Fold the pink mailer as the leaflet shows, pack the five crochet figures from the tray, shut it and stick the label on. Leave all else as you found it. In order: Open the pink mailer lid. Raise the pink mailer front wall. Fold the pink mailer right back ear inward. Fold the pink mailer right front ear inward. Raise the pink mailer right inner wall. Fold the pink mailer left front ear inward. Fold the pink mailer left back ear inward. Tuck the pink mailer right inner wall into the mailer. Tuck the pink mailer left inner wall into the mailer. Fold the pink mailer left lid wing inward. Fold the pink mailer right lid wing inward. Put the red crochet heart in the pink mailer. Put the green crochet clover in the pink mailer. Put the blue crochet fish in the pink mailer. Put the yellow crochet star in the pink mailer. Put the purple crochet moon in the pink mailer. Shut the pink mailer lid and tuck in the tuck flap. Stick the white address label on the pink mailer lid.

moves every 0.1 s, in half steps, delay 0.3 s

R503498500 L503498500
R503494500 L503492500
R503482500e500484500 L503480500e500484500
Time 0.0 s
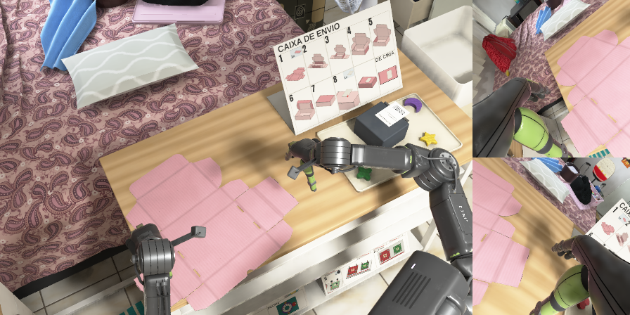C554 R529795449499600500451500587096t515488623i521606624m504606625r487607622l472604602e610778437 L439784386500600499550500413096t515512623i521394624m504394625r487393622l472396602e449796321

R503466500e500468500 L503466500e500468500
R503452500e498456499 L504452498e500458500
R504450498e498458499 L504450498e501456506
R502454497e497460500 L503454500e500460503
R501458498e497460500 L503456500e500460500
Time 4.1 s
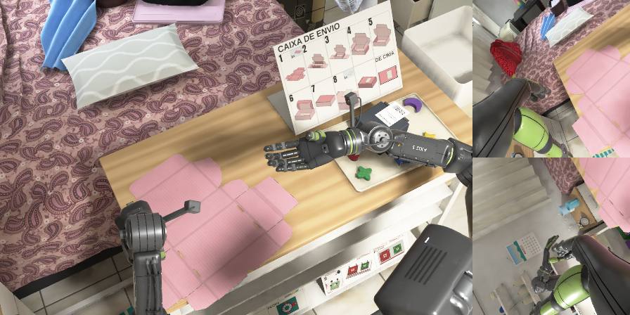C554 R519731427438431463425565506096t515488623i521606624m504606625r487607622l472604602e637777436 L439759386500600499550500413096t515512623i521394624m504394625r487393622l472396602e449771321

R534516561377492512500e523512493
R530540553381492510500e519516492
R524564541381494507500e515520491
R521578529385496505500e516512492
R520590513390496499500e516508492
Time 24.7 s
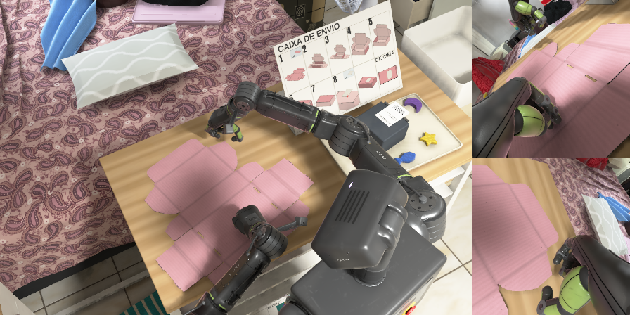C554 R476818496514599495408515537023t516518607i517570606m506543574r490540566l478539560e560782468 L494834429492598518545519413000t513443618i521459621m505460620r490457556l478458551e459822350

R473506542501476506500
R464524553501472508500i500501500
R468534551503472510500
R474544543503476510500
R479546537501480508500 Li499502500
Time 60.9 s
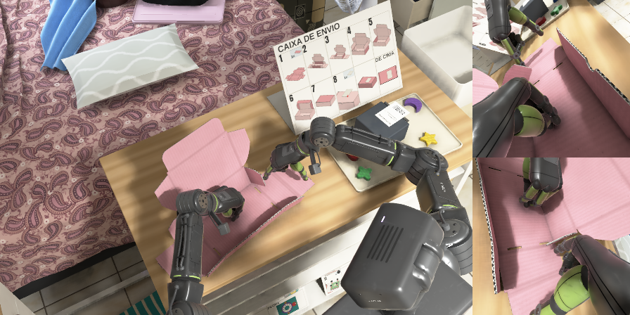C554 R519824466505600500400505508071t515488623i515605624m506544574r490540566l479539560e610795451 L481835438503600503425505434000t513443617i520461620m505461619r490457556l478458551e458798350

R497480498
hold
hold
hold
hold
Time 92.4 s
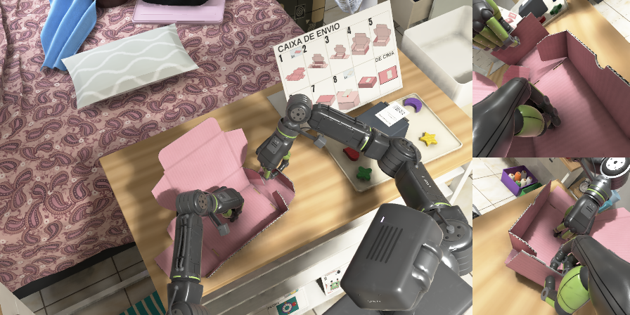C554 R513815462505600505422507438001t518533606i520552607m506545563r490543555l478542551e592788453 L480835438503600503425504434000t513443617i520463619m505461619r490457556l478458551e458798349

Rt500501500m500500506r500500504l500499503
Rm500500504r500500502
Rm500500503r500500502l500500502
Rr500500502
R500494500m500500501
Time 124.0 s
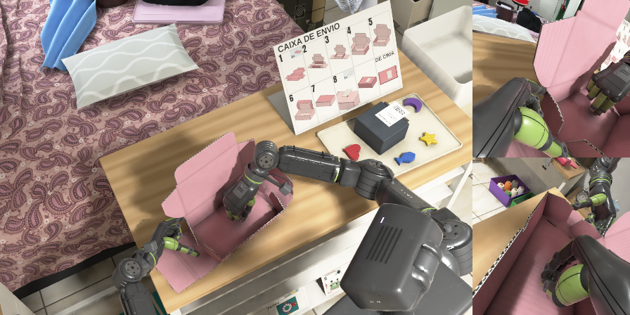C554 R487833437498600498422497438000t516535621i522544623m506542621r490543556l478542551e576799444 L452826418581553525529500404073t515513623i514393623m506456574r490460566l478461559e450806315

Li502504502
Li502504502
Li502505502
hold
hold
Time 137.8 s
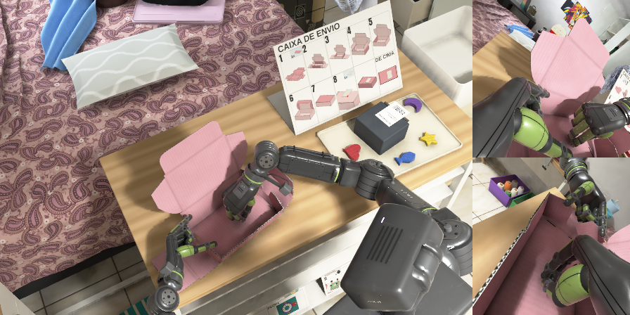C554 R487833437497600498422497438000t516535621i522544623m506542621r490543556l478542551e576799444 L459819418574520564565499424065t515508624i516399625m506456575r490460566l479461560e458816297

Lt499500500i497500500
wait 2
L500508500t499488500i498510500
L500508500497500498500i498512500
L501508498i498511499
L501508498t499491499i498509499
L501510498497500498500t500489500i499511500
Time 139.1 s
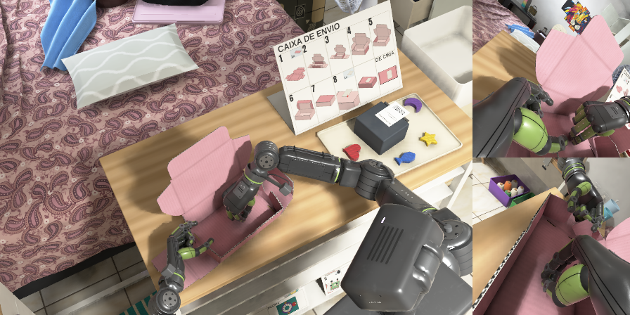C554 R487833437497600498422497438000t516535621i522544623m506542621r490543556l478542551e576799444 L460820418574521564565498424036t516489625i517419626m506456574r490460566l479461560e458816296

L501508498t500484497i501515497m500500497r500499498l500500498
L501508498497500498500t500480496i501519496r500500497
L503508500t499488498i500509498m500500497r500500497l501500497
L503504500498500499500t498500501i499497501m500500497r500500497
Lt498508502i499490502m500500497r500500497l501499498
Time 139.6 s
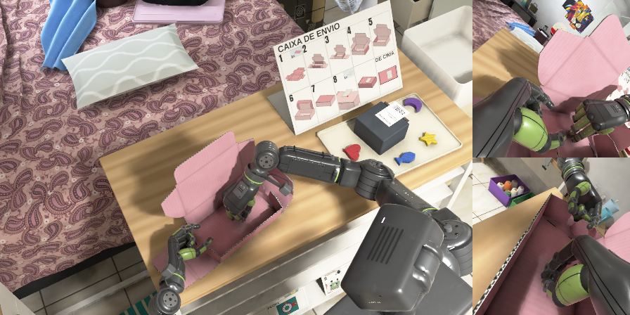C554 R487833437497600498422497438000t516535621i522544623m506542621r490543556l478542551e576799444 L461821417575521563565497424021t517479624i516430625m506456574r490460565l479461559e458816295

Lt498509502i499490502m500500497r500500497l500500498
Lt498509501i499492501m500500497r500499497l500500498
Lt498507501i499493501r500499499l500500499
Lt498506501i499493501m501500500r500499501
Lm500500502r500500502l500500501
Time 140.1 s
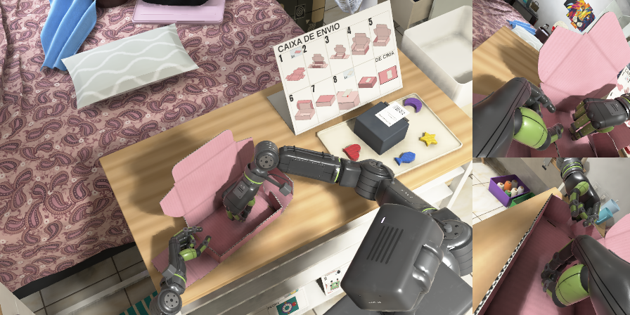C554 R487833437497600498422497438000t516535621i522544623m506542621r490543556l478542551e576799444 L461821416575521563565495424012t517472623i517434624m506456569r490460561l479460555e458815295

Lt498504500m500500503r500500503l500500502
Lt498504500i499495500m500500503l500500502
Lm500500503r500500502l501500502
Lr500500502
Lm500500502l500501501
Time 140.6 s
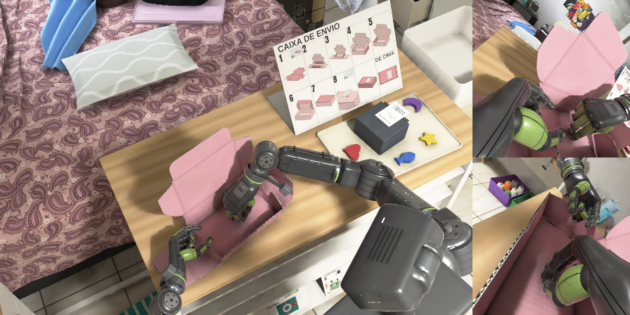C554 R487833437497600498422497438000t516535621i522544623m506542621r490543556l478542551e576799444 L461821416575521563565496424020t517478624i516429625m506456569r490459561l478460555e458815295

L497506500
L496494499502500501500m500500502l500500501
L496482499503500502500
L496472499505500504500
L496472499505500504500t499502500i499498500m500500502r500500502l500500501
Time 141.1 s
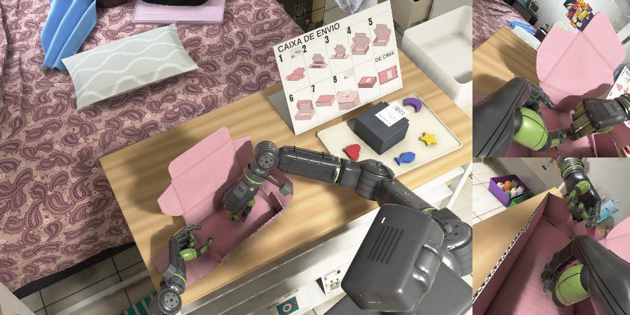C554 R487833437497600498422497438000t516535621i522544623m506542621r490543556l478542551e576799444 L461821416575521563565496424022t518479624i516428625m506457571r490459564l478461558e458815294

L497484498
R499500502500500500500 L500510503498500499500
Lr500501501
Rt501511497
hold
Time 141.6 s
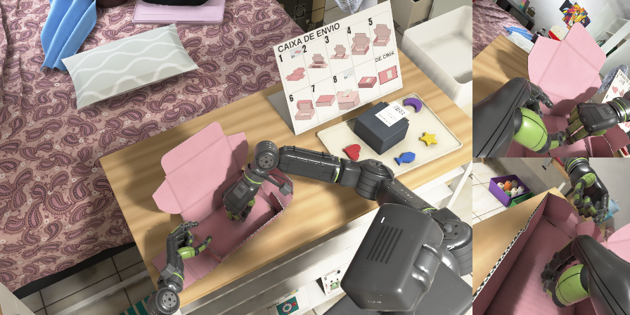C554 R487833437497600498422497438000t516535621i522544623m506542621r490543556l478542551e576799444 L460815416574521563565500424027t515482624i515424625m506457574r490459566l478461559e457813294

hold
R505518496t502520492i497491496m499495496 L502490497502500501500
R506534495499500502500t499500503i501505502m500508504r500497510l501497508 L504482495
R506536495 L502486497502500501500
Rt500501503m501507504
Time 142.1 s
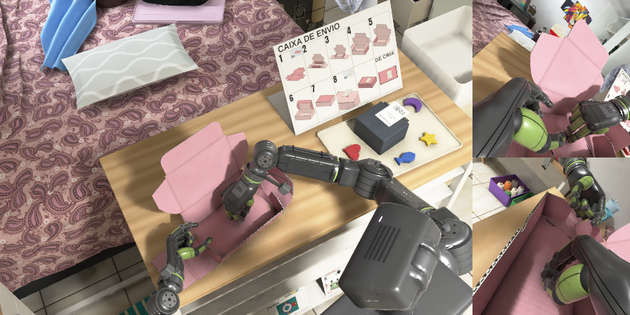C554 R486833437498600498422497438000t516537622i522545623m506543622r490543556l478542551e576799444 L460818416575521563565499424028t515483624i515424625m506457574r490460567l478461559e457814294

Rt501503501
Rt501504501i501500500
Rt501504500
R502542497t502513495i498493497m499493496r500500499l500501499
Rt504527487i496487494m498487492r500500497l500501498
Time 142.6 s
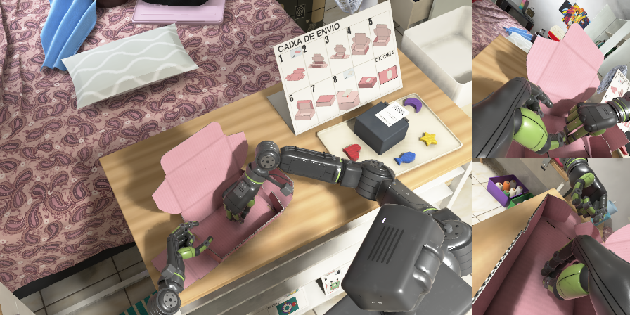C554 R487832437496600499422496438000t514539624i523550625m506550625r490540566l479539559e576800444 L461815415574521563565500424028t515483624i515424625m506457574r490460567l478461559e457813293

R498502503500500500500t506536480i495483491m498483489l501500497
Rr500500497l501500497
Rr500500497
R502498497t505531482r500500497l500500498
Rr500500497l500500498
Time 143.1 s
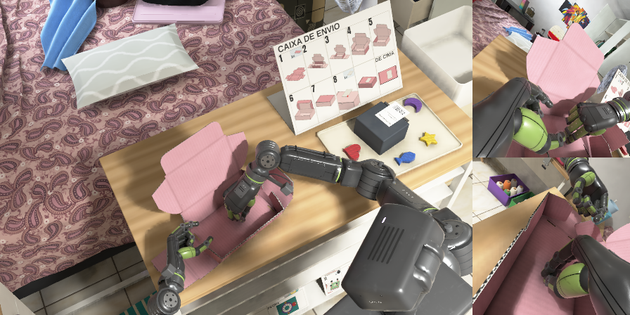C554 R487832437497600499422497438000t515543623i522548624m507548624r490540564l479539557e576799444 L461815415574521563565500424028t515483624i515424625m506457574r490460567l478461559e457813293

Rr500501497l500501498
R504512498498500499500r500501497l500501498
R506530495l500501498 L504500501
R506536495498500499500r500501498
R508536496l500501499
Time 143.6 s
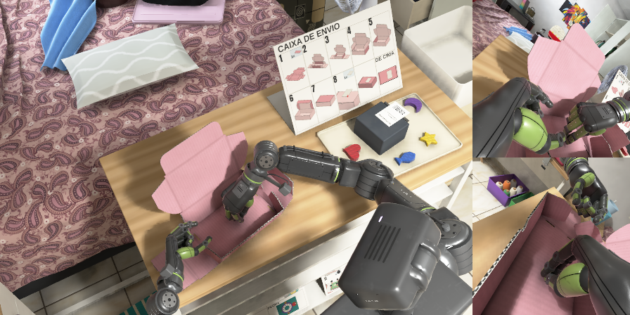C554 R486833437496600499422496438000t514545623i523548624m506548624r490540559l479540554e576800444 L460815416574521563565500424028t515483624i515424625m506457574r490460567l478461559e457813293

Rr500501499l500501499
Rr500501499
hold
Rr499502499
hold
L502496501
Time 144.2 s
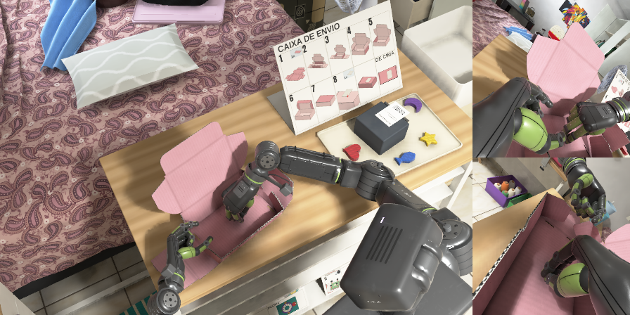C554 R486833437495600498422495438000t514545622i523547624m506548624r490542556l478542551e576800444 L461815416574521563565500424028t515483624i515424625m506457574r490460567l478461559e457813293

hold
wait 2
L496500502t500509500i500491500
L492500504502500501500t500520500i500480500
L491502505505500504500t501522500i501479500
L494504505508500506500t500518499i501486500
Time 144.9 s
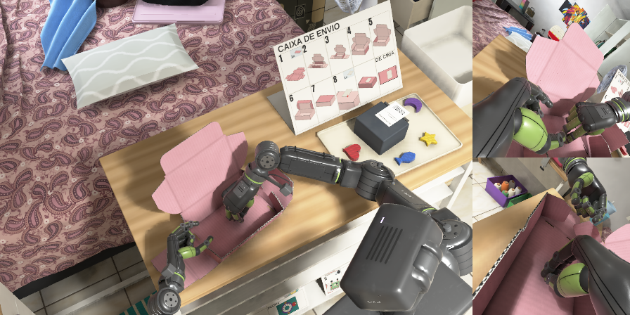C554 R486833437495600498422495438000t514545622i523547624m506548624r489543556l478542551e576800444 L461815416574521563565500424028t515483624i515423625m506457574r490460567l478461559e457813293

L496504505i500492499
hold
Li500498500
hold
hold
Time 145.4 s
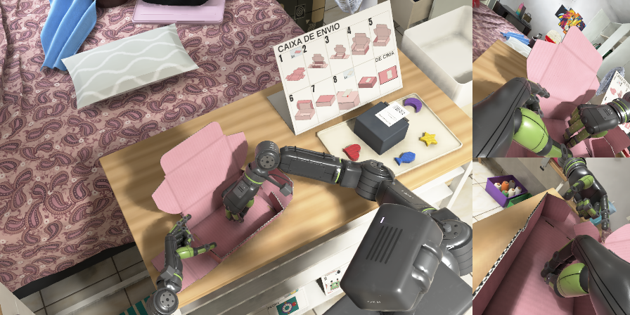C554 R486833437495600498422495438000t514545622i523547624m506548624r489543556l478542551e576800444 L459816416574521564565505424066t515509624i515399625m506457574r490460567l478461559e459816295

L500506503
L500512503
L500516500
L499518502
L499516502
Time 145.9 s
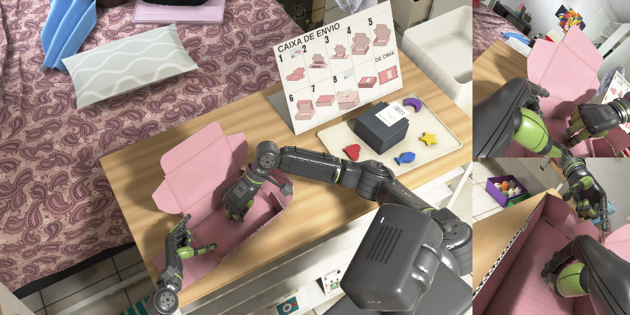C554 R486833437495600498422495438000t514545622i523547624m506548624r489543556l478542551e576800444 L459816417574521564565505424067t515509624i515398625m506457574r490460567l478461559e459816295

L499516502
Lt498499500
L502508501t496500500
Lt494500500
Lt493501500i499500500
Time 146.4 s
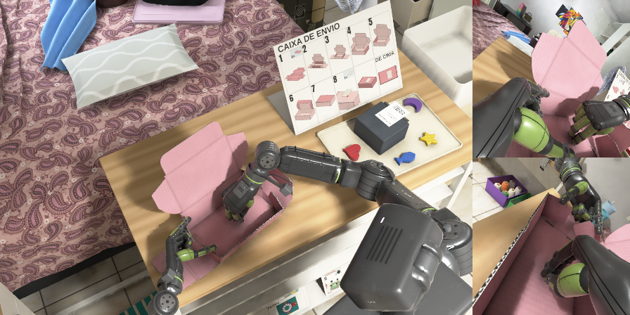C554 R486833437495600498422495438000t514545622i523547624m506548624r489543556l478542551e576800444 L459820417574520564565505424066t519509624i516398625m506457574r490460567l478461559e461819296

Lt492501499
Lt492501499
Lt492501499
Lt492501499i499500500
L502508501t492502498
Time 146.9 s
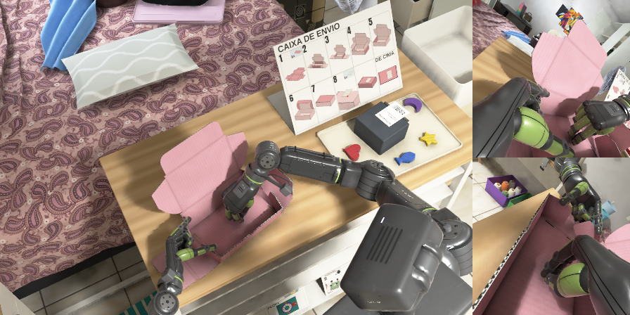C554 R486833437495600498422495438000t514545622i523547624m506548624r489543556l478542551e576800444 L459820417574520564565505424066t518508624i516398625m506457574r490460567l478461559e461819296

L502510501496500499500t491503498
L499512502492500497500
L499514502492500494500t491504498
L500514503494500495500t491503498i498500500
L502516501t492502498
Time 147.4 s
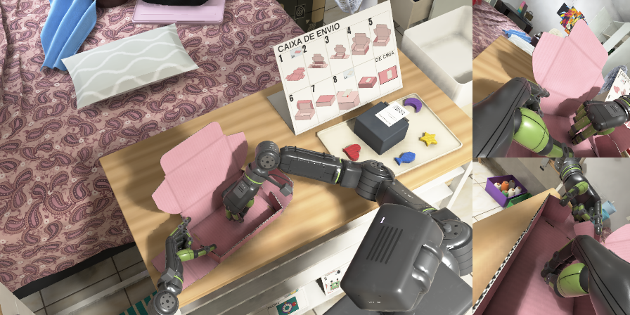C554 R486833437495600498422495438000t514545622i523547624m506548624r489543556l478542551e576800444 L459820417574521564565503424065t517507624i516398625m506457574r490460567l478461559e460818296

Lt492500498i496500499
Lt494500499
Lt494498500
Lt494496501i495497499
Lt499494502i497502500
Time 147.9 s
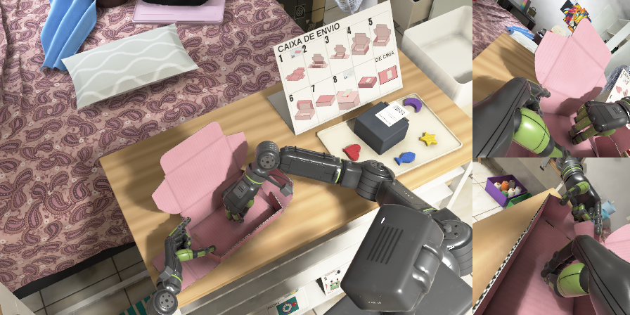C554 R486833437495600498422495438000t514545622i523547624m506548624r489543556l478542551e576800444 L458820416574521564565500424066t514509623i517399625m506457574r490460567l478461559e459817295

L504516501495500496500t501486503i498513502m500500498r500500498
L506518499t501477501i499524502m500500497r500500497l501500498
L504518498494500495500t501470499i499530500m500500497
L503514500i499522498m500500497r500500497l501499497
Lt499487497i499511497m500500497r500500497
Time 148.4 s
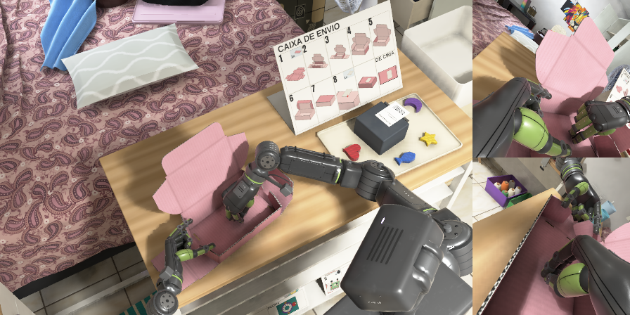C554 R486833437495600498422495438000t514545622i523547624m506548624r489543556l478542551e576800444 L459821416574521564565499424051t516499626i518408627m506456573r490460566l478461559e459817295

L500506503t498504500i499494500m500500497r500500497l500500498
Lt498514501i498485501m500500497r500500497l500500498
Lt498517501i498481501m500500497r500500497l500500498
Lt498515500i498483500m500500497l500499498
Lt497512500i498485500m500500497r499499498l500499498
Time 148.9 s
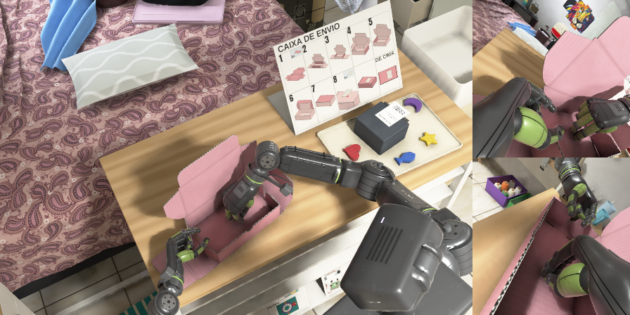C554 R486833437495600498422495438000t514545622i523547624m506548624r489543556l478542551e576800444 L459822416574521563565497424015t517475624i517433626m506456568r491460561l479460555e459816295

Lt497510500i498486500m500500498
Li498487499m500500501r499498500l500500501
Lt496506499i498488499r500499502
Lt496506499i498488499m500501503r500500503l500501503
Lm500501503r500500503
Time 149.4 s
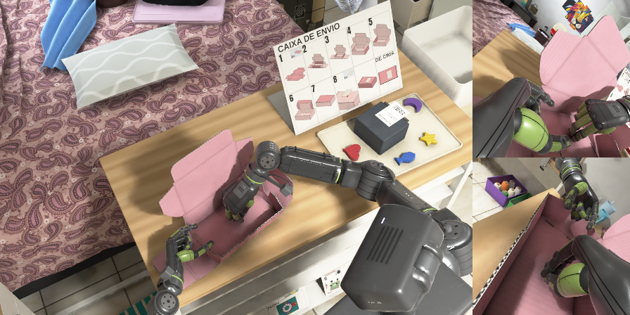C554 R486833437495600498422495438000t514545622i523547624m506548624r489543556l478542551e576800444 L459821416575521563565497424039t519492626i517421627m506455566r490459558l478459552e459816295

Li498490499m500501503r500500503l501501502
Lm500500503r500500502l501501502
Lt495503499r500500502
Lm500500502
Li497493498m500500502l500500501
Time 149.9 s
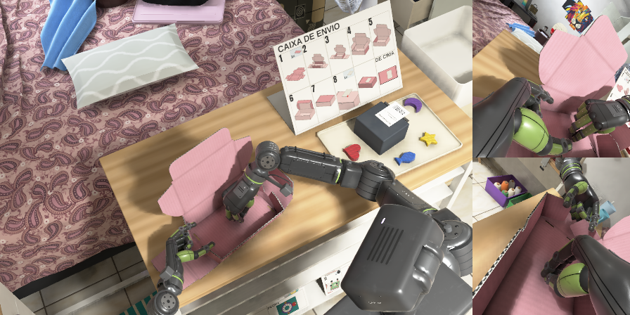C554 R486833437495600498422495438000t514545622i523547624m506548624r489543556l478542551e576800444 L459821416575521563565497424045t520496625i518415627m506457569r490459562l479460556e459816295

Lt495493500i497503498m500500502r500500501
L502516501495500496500t496485500i498512498m500500501
L503518500t497475498i499520497m500500498r500500498l500499498
L503518500494500495500t498478497i499519497m500500497r500500497
L503514500t497493499i498504500l501499498
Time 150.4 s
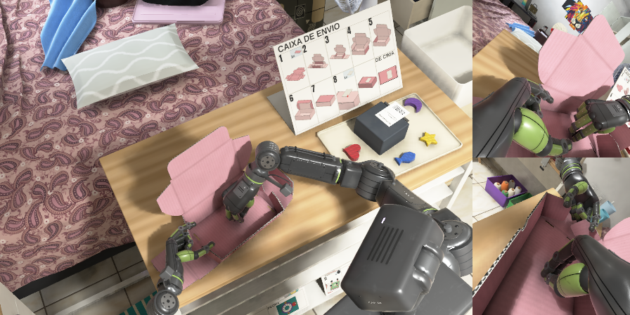C554 R486833437495600498422495438000t514545622i523547624m506548624r489543556l478542551e576800444 L459821416575521563565497424042t520493625i518417626m506457571r490459564l479461558e459816295

L503510500t497506501i498491502m500500497r500500497l501499498
L500508500498500496500t497512502i498486502m500500497l501499498
Lt497513501i498486501m500500497r500499497l500500498
Lt497511500i498488500m500499498l500500498
Lt497509500i498489500m500499500r500499499l500500499
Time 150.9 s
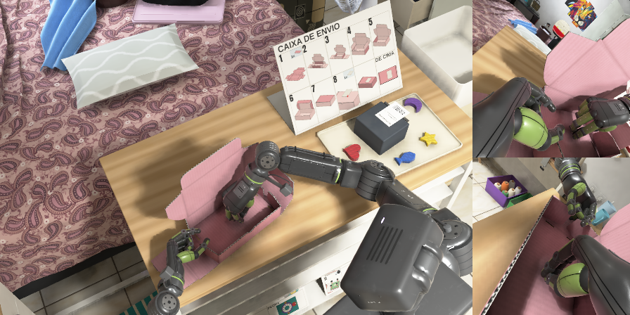C554 R486833437495600498422495438000t514545622i523547624m506548624r489543556l478542551e576800444 L460822415575521563565494424015t519475624i517433625m506457567r490459560l479459555e458815294

L503514502t497508500i498489500m500500502r500500501l500501501
Lt496506500i498489500m500500503r500501503l500501502
Lt496505500m500500504r500501503l500501503
Li498490500m500500503r500501503
Lt496504500m500500503l501500502
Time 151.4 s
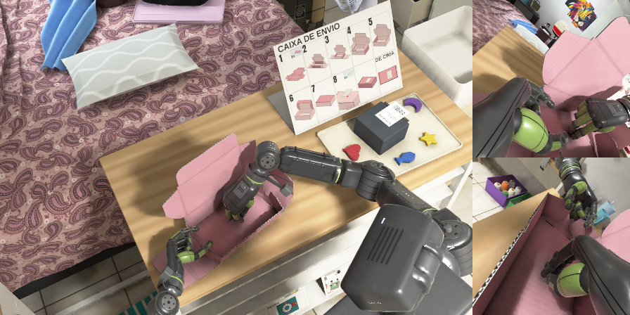C554 R486833437495600498422495438000t514545622i523547624m506548624r489543556l478542551e576800444 L460821415575520563565494424031t519486624i517425625m506456566r490458559l478460554e458815294

Lm500500503r500500502l501500502
hold
Lr500500502
Lt496503500m500500502
L502516501494500495500l500500501
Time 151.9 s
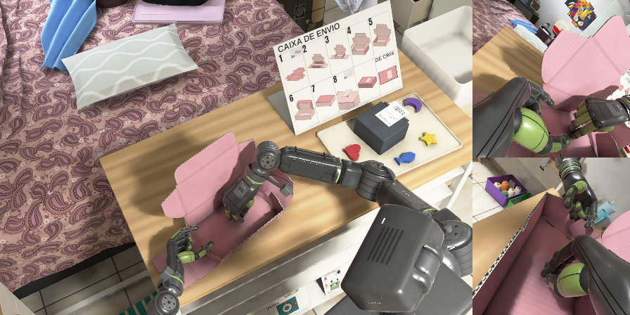C554 R486833437495600498422495438000t514545622i523547624m506548624r489543556l478542551e576800444 L460821415575520563565494424034t519489625i518422626m506457570r490460563l479460557e458815294

L504516498489500491500
L505516496487500490500
L505514496486500489500m500500501
L504514498487500490500m500500501
hold
hold
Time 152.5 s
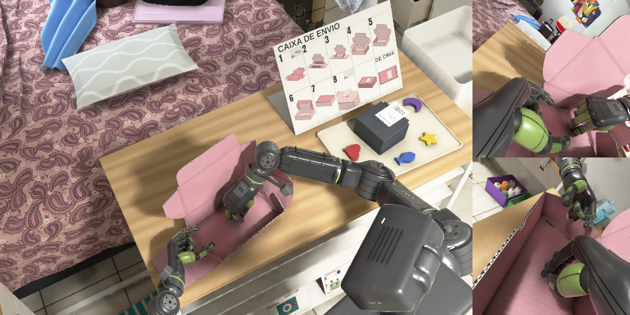C554 R486833437495600498422495438000t514545622i523547624m506548624r489543556l478542551e576800444 L460821414576521562565490424036t519490625i518421626m506457572r490460565l479460558e456813293

hold
R511494496 L503512502
R519452495 L504512501496502495500
R527412498 L504510498
R538404494 L507510498494502495500
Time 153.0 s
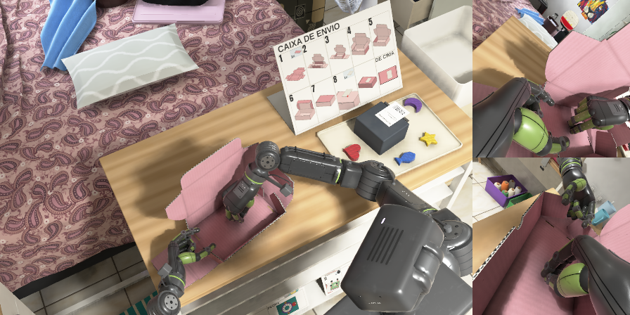C554 R486833437495600498422495438000t514545622i523547624m506548624r489543556l478542551e576800444 L461821413576521561565484425037t518491625i518421626m506457573r490460565l479460558e455811292

R502502501 L502498501500500500500
hold
Lt498501500i498495500
L503502500
hold
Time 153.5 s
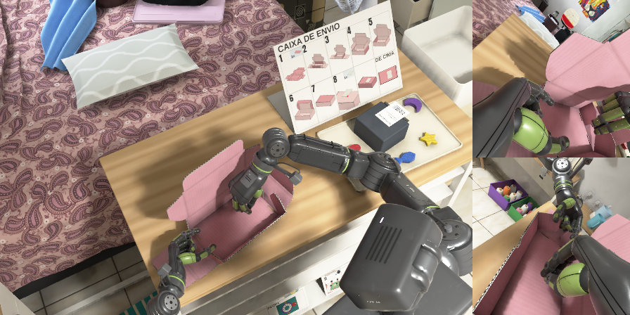C554 R491820436496600498422496438000t514545622i523548624m506548624r489543556l478542551e579796447 L461821413576521561564483425039t517491625i517419626m506457573r490460565l479460558e455810291

hold
R515484491 L504506498497500498500
R530458480 L505510496495500496500
R542442475 L506514495494500495500
R545442471 L506516495494502495500
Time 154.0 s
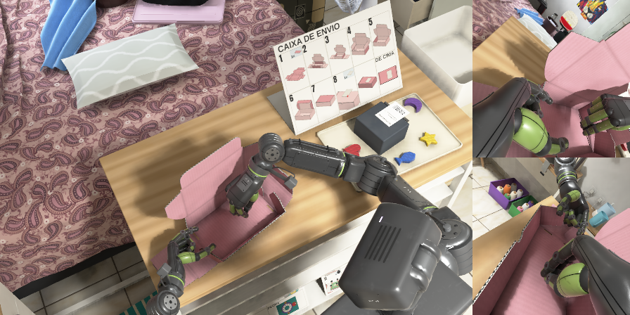C554 R490824436497600498422496438000t514545622i523548624m506548624r489543556l478542551e578797446 L461821413576520561564484425041t515492625i516416626m506457573r490460565l479460558e455811291

R550460458 L505514496494502495500
R558484441
R554514440
R539536456
R521552476
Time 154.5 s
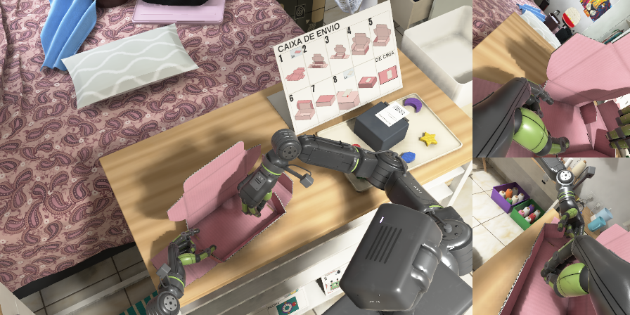C554 R500812428496600498422496438000t514545622i523548624m506548624r489543556l478542551e586795449 L461821413577520561564480426040t517492625i518417626m506457573r490460565l479460558e455810291

R509558492 L503514500497500498500
R503542500
hold
R499502502
R500500500
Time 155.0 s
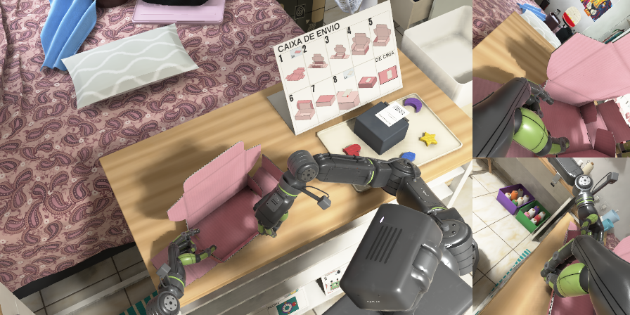C554 R509821418497600498422496438000t514545622i523548624m506548624r489543556l478542551e595802447 L461822412577520561564480426040t517492625i518418626m506457573r490460565l479460558e455810291

R500500500
R498500506
R491498511
R488498516
R487498517
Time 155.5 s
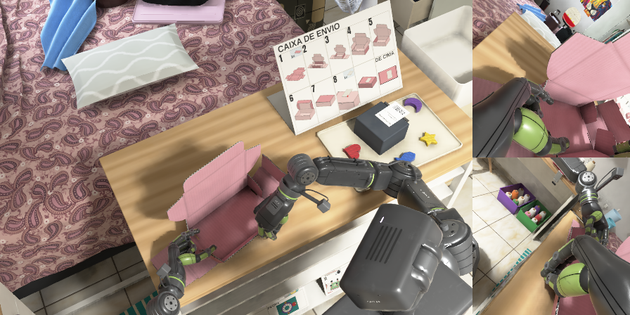C554 R509824418497600498422496438000t514545622i523548624m506548624r489543556l478542551e595803447 L461822412577520561564480426040t517492625i518418626m506457573r490460565l479460558e455810291

R487498517
R488500516
R488500516 L503514500500500500500t500501500i498496499m500500501r500500502l500501501
R488498516 L502516501505500504500i498495499m500500502
R490498513 L502518501510502507500i497494499r500500501
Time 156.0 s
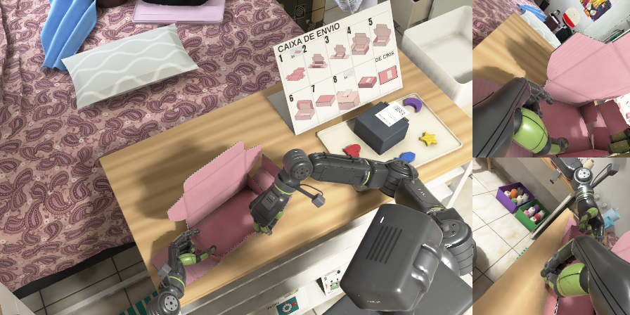C554 R506823422497600498422496438000t514545622i523548624m506548624r489543556l478542551e593803447 L461822412577520561564481426040t515492625i518418626m506457573r490460565l479460558e455810291

L502518501511502509500i497493499
L503518502511500509500i496493499m501499502
L502520504511500509500t494502499i496493498m501499503
L502520504506500505500t492502499i496493499
L505520504502500501500t490503499
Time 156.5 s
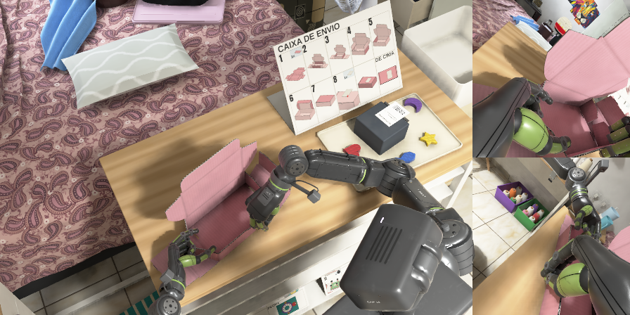C554 R503823425497600498422496438000t514545622i523548624m506548624r489543556l478542551e591802447 L461822413575521562565493424040t520492625i516416626m506457573r490460566l479461559e458814291

L505518504t488503499i498493499m500498502
Lt486504500
hold
Lt484503499
Lt484502498i499494499m499499501
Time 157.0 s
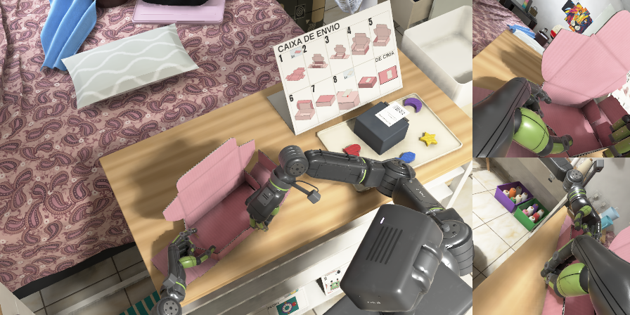C554 R503823424497600498422496438000t514545622i523548624m506548624r489543556l478542551e591802447 L461823413574521564566499425042t523492624i514414625m507457575r490460566l479461559e461817291

Lt483502498
Lt482502499
R498502506 Lt481502499m500499500
R497504508 Lt481501499i499496500
Lt480501498
